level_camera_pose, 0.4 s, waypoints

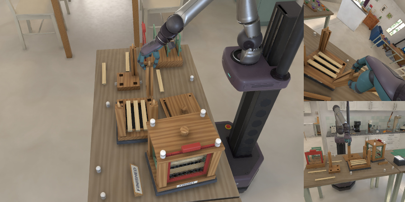R -13 818 1025, 0 100 0, -100 0 -9, 29, tips 15 25 124, 24 68 125, 7 69 125, -10 42 56, -22 42 51. Base. Camera 1915, 0 72 70, 100 0 0
R497704506500600500400500491029t500500500i500500500m500500500r500500500l500500500 B500500500

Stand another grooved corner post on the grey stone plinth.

R497708506500600500401500490014t503522494i499489497m499489496
